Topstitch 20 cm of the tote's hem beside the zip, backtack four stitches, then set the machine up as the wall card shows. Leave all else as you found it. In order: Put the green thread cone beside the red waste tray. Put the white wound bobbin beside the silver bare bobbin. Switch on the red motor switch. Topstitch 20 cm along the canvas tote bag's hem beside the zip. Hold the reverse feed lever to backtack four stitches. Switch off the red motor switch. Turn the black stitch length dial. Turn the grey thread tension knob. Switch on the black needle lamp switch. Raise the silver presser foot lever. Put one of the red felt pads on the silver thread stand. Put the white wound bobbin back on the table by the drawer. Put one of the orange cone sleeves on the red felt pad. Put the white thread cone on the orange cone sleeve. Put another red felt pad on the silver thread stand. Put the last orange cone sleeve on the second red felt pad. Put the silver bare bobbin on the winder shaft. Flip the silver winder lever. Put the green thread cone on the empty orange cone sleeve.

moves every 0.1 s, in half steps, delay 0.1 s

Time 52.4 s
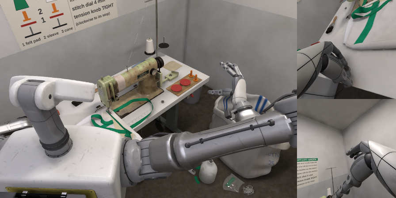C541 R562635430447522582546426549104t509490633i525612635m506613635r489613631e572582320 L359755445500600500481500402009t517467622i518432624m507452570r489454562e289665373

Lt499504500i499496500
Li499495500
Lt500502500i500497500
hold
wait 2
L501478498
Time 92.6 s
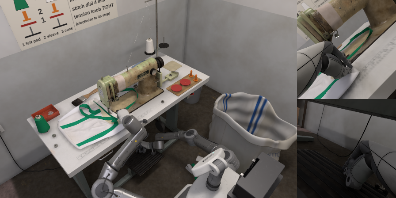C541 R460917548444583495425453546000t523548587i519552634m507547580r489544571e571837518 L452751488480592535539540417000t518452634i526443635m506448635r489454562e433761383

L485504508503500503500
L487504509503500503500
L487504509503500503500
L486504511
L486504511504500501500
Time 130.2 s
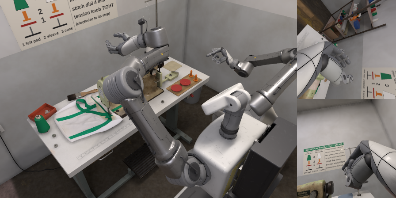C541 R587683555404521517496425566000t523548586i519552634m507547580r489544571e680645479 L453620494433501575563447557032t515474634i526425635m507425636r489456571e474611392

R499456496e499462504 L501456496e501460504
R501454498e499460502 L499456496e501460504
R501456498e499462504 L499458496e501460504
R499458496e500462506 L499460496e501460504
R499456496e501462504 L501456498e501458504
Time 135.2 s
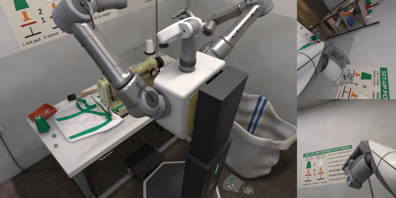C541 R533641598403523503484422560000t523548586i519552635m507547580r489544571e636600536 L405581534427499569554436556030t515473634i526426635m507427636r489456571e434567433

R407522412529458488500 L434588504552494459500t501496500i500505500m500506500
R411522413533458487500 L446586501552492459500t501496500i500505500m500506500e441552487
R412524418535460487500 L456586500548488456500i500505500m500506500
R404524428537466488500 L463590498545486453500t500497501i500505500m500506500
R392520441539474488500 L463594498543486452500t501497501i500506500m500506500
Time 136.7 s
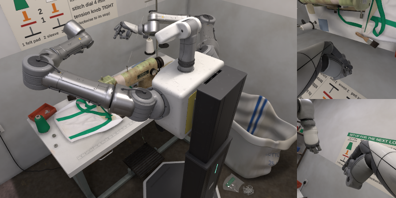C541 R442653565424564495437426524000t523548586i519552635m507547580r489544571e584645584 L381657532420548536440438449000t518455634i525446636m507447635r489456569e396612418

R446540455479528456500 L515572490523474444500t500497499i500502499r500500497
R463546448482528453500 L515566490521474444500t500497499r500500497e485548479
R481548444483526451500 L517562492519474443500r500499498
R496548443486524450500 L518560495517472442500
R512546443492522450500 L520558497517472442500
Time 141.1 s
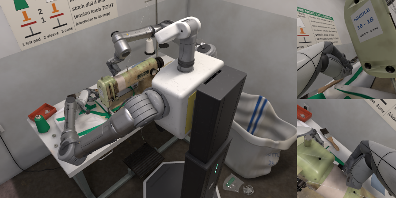C541 R440702538505600495427507568000t523548586i519552634m507547580r489544571e525648576 L407735529542564564496572431000t517456634i526447635m507447635r489455565e408705399

R504484501 L502460507
R514466508i500501500 L505458504i500498500
R518446509 L508460500t501495498
R517430505e510470503 L511460497i501497501e484476497
R516422501e506466502 L512460493t501496498e485474494
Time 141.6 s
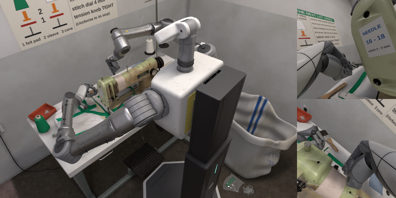C541 R440698538505600495427507568000t523548587i519550634m507547580r489544571e526644577 L405727530542564564496572430000t517458635i525449634m507447635r489455565e404700398

R515426498i500502501e504466499 L515462492e488478490
R511452499 L518464489i501497501e491480489
L517470484t501496499e491484487
R504498501 L497484480e500496487
L474498476e505508489
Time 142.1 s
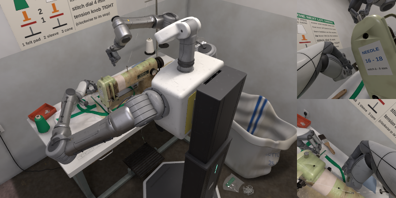C541 R442682538505600495427507568000t523548587i519551634m507547580r489544571e527637577 L408717527542564564496572431000t517457634i526446635m507447635r489455565e401693393

L456504466e508512488
L447504460499502502500e505508489
L443492469496504507500e494486498
L443480481490506514500i500501500
L449466497486506521500
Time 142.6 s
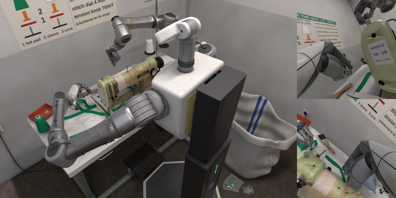C541 R442682538505600495427507568000t523548587i519551634m507547580r489544571e527637577 L396717518542566563493571430000t517456634i526445635m507447635r489455565e401693389

L454456507483508524500t501497499i499502499
L455452510480510525500t501497499
L457454510480508525500t501497499
L476470505487504517500t501497500
L494488500496502507500
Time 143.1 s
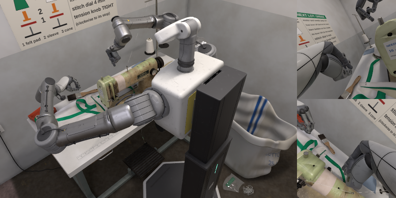C541 R442682538505600495427507568000t523548587i519551634m507547580r489544571e527637577 L382708519530582548474556421000t517456633i526445635m507447635r489455565e394677397

hold
hold
L504498501t501497499m500501499
hold
L506498502
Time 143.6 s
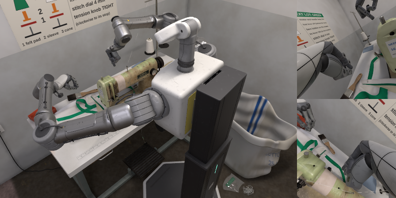C541 R442682538505600495427507568000t523548587i519551634m507547580r489544571e527637577 L381707519528584547472554420000t517456634i526445635m507447635r489455565e393675397

L506498502t501497499
Li499503500
hold
Li499503499
hold
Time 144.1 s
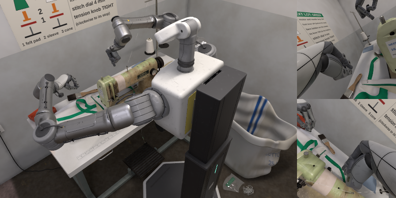C541 R442682538505600495427507568000t523548587i519551634m507547580r489544571e527637577 L381707519528584547472554420000t517456634i526445636m507446635r489455565e393675398

Rt500500503i499504501m500500501
Rt498499516i499518504m499501512
Rt494483540i501540505m499510534
Rt488454544i502552501m499540550
Rt489447530i507545497m501556542
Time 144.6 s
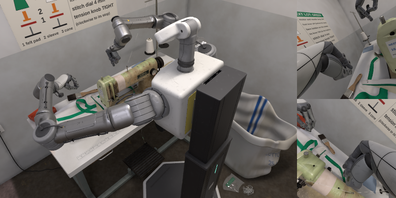C541 R442682538505600495427507568000t521546604i518567638m506547595r489544571e527637577 L381707519528584547472554420000t517456634i525445635m507446635r489455565e393675398

Ri504521497m501548520
Rt497481498i505511497m501528502
Rt499493498i502504499m501515499
hold
hold
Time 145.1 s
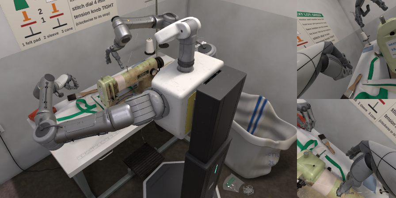C541 R442682538505600495427507568102t509492634i525611635m507608635r489544571e527637577 L381707519528584547472554420000t517456634i525445635m507446635r489455565e393675398

hold
Lt500498500i500499500
Lt498510503i501486504m499507492r500500501
Lt495527504i499467504m498513474r500501502
Lt494538502i494453500m499510457r500501504
Lt493541497i491460496m501501459r500501505
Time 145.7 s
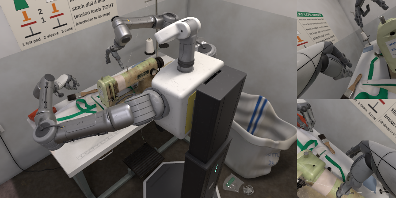C541 R442682538505600495427507568104t509490633i526612635m507613635r489544571e527637577 L381707519528584547472554420007t516466637i526431639m506454625r489455566e393675398

Lt496530495m501494473
Lt497518496i495484496m501495489
Lm500497496r500500501
hold
R522478504498502501500t501506500i500497500m500496500 L495500474494502505500t501496501i500504501
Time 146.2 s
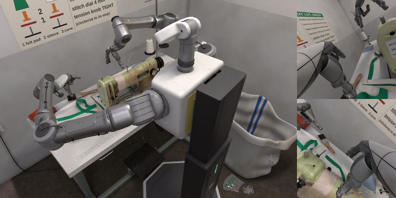C541 R442682538505600495427507568104t509490633i526612635m507613635r489544571e527637577 L381707519528584547472554420072t509509633i516389635m506453581r489456571e393675397

R555440512491506504500t501507500i500495500m500494500 L479506429484508512500t501492501i500508501e495468467
R588426520484510504500t501506500i500495500 L472514396477510516500t502489500i500511501e495458453
R612442524482510503500i500497500m500499500 L471524387476510518500t502490500i500511500e500466450
R620468531482510503500t500506501i500497500m500496500r500500499 L470536389476510518500t501491500i500510499
R623484536482512503500t500501500m500497500r500499500 L468542390477510516500t502491497i500510495
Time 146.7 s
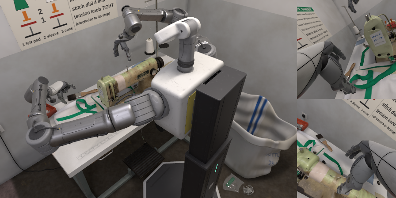C541 R458670542501599486431511572093t510497633i525606635m507607635r489544571e544633582 L375711500521592533463539416056t511498634i516400636m506453581r489456571e393667387

R622496540483514501500 L467546392477508514500t502490493i500510492
R621504542484514499500r500500501 L469548391477506514500t503490490i500510489
R621510544484514499500t500499500 L470548389479506515500t502490491i500510493e510482459
R619516548484514499500 L472550390481504513500t502490494i501510496e512482458
R615526555486516498500 L475558395482502511500t502491497i501504499e513494464
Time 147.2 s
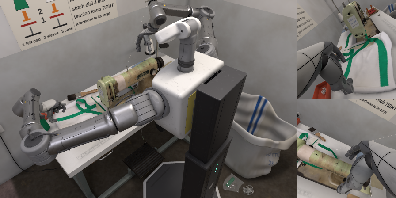C541 R487669550496596473439519577089t510499633i525604635m507604635r489543572e585633583 L366722473510598515454518413034t514484626i516416625m506453581r489456571e396663373

R607534561488518497500 L475566401485502510500t501494499i500504500e513504470
R600542563489518495500 L479574421487502509500i500503500
R594552563492520493500 L489578453490500505500t498508504i500502500m500500499
R591562558496520493500 L497562480494500505500t499503501i501506498m500500498r500500499
R592568550498522493500 L499528496t500499499i500501500m501500500r500501500
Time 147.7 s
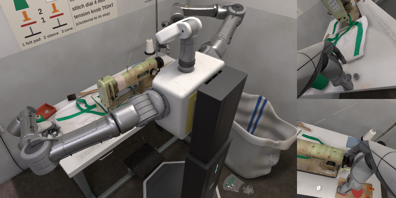C541 R516678566493593463452530583090t510498633i525604635m507604635r489543572e622624564 L359740447501600502451502413020t516475622i517424624m506453581r489456571e399665365

R594574536502524492500 Lt500498498m500500501r500500501
R595578526507524492500 Lt501498499m500500501r500500501
R589584518512526489500
R580592511514528487500 Lt500495499i500504499m500500499r500500499
R567596505519530487500 Lt500498500i500501500m500501500
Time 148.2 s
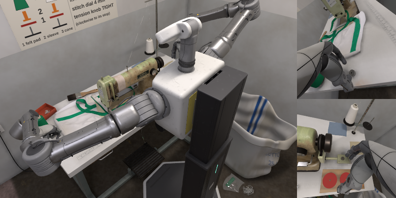C541 R543700577492594467476531592090t510498633i525604635m507604635r489543572e631610550 L359746446500600500451500413021t515476622i517425624m507453580r489457572e399667366

R554598501525530486500 Li500501500m500501500
R540600499529528486500 Lt500499500i500498500m500500501
R528598498533528487500
R517592499530526490500 Li500499500
R509582498523518494500e475606549
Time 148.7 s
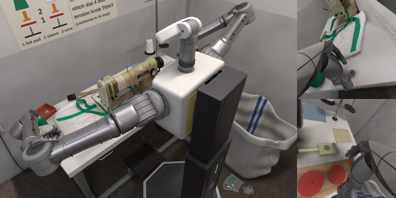C541 R557728578497599489505511599089t510498634i525604635m507604635r489544572e628624559 L359746446500600500451500413018t516473622i518426623m507453580r489457571e399667366

R504560499514510496500e478576533
R501526498
hold
R499498498
hold
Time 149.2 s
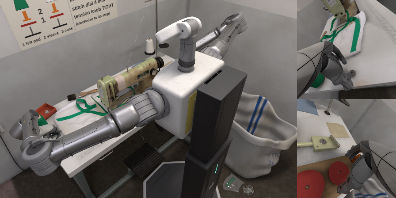C541 R559741579500600500514500599090t510498634i525604635m507604635r489544572e625639566 L359746446500600500451500413018t516473622i518425623m507453581r489457571e399666366

hold
hold
R500500500 L499498498
hold
R500498500
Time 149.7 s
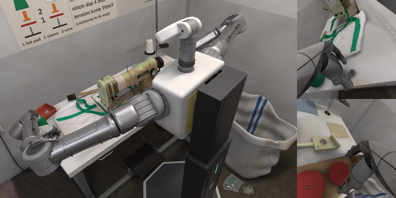C541 R558741579500600500514500599090t510498634i525604635m507604635r489544572e624639566 L358746446500600500451500413018t516473622i518425623m507453581r489457571e399667366

R500498500
hold
R502504499
R502526499
R502546499
R502542499
